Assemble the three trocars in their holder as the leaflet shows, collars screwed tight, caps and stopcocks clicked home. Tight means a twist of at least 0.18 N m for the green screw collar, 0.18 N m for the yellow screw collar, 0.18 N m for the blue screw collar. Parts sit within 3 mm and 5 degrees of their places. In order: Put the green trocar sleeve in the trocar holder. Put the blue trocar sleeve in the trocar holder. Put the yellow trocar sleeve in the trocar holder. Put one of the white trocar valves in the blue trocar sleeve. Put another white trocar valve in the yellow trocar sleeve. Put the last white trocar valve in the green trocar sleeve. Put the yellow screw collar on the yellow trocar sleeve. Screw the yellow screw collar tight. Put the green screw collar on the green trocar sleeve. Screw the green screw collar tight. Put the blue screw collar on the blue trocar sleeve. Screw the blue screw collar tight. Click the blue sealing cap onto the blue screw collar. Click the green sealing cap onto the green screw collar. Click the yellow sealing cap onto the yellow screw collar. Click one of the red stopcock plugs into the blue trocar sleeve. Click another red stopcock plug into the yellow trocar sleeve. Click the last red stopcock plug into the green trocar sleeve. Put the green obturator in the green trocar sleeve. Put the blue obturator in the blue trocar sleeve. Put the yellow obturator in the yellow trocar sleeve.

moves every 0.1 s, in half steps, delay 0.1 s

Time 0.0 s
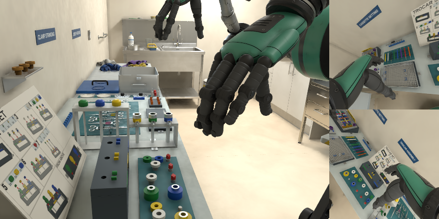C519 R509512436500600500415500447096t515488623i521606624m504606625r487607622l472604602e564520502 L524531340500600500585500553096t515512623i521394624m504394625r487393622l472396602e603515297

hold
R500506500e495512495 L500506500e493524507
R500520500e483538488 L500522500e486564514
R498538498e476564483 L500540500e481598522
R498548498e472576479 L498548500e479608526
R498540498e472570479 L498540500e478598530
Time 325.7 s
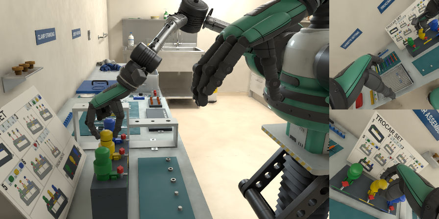C519 R460574415500600499401499489026t515525624i524567625m506566625r490543556l478542551e518499493 L527527349500600500599500512096t515512623i521394624m504394625r487393622l472396602e604519298

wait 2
Rt500508498i500496499m500496498
Rt501500500i500499500m500499500
Rt500499500i500501500m500501500
Rt500499500i500502500m500502500
Rt500498500i500503500m500502500
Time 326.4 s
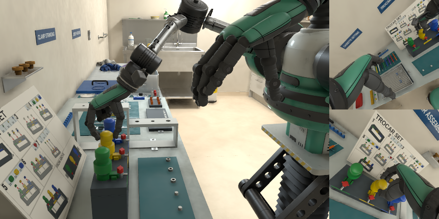C519 R460574415499600499401499489030t515523624i524568625m506567626r490543556l478542551e518499493 L527527349500600500599500512096t515512623i521394624m504394625r487393622l472396602e604519298

Rt500498500i500503500m500503500
Rt500492500i500508500m500509500r500498504l500499503
Rt500494500
Rr500498507l501498506
Rr500500504l500499503
Rr500500504
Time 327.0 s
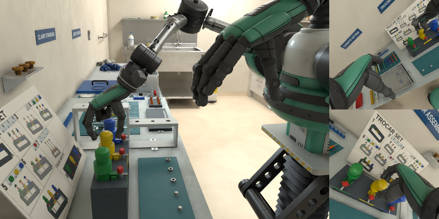C519 R460574415499600499401499489045t515517624i524577625m506577626r490541560l478540554e518499493 L527527349500600500599500512096t515512623i521394624m504394625r487393622l472396602e604519298

Rl500500502
R500486500r500500502
R500460500r500500502
R508442501l501500502
R524440505r500499501e516468514
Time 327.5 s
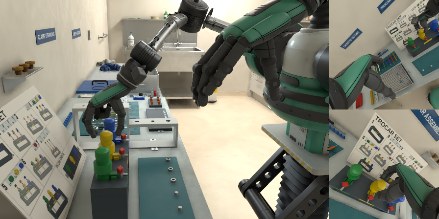C519 R460571415499600499401499489046t515516624i524577625m506577626r490541565l478540558e519498493 L527527349500600500599500512096t515512623i521394624m504394625r487393622l472396602e604519298

R546440505e522462521
R565432510l500499501e529458530
R573430511e530460532
R571438511e529466530
R556462507e522474519
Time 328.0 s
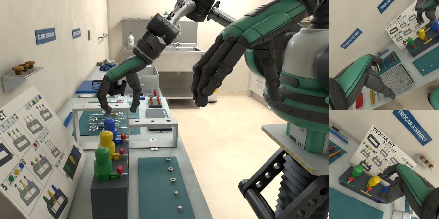C519 R472555417499600499401499489046t515516624i524577625m506577626r490540566l479539560e525489499 L527527349500600500599500512096t515512623i521394624m504394625r487393622l472396602e604520298

R534492504e509490509
R514510502
hold
hold
R500500500
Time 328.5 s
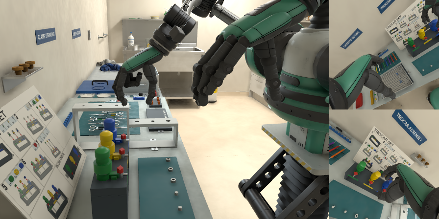C519 R480551417499600499401499489046t515516624i524577625m506577626r490540566l479539560e527486502 L527527349500600500599500512096t515512623i521394624m504394625r487393622l472396602e604519298

hold
hold
hold
hold
hold
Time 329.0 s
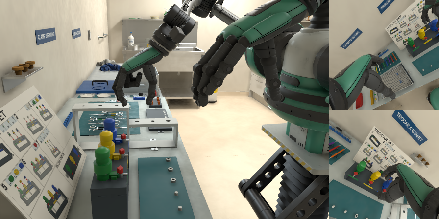C519 R480551417499600499401499489046t515516624i524577625m506577626r490540566l479539560e527486502 L527527349500600500599500512096t515512623i521394624m504394625r487393622l472396602e604519298

hold
hold
hold
hold
hold
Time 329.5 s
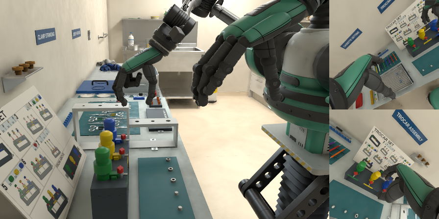C519 R480551417499600499401499489046t515516624i524577625m506577626r490540566l479539560e527486502 L527527349500600500599500512096t515512623i521394624m504394625r487393622l472396602e604519298

done
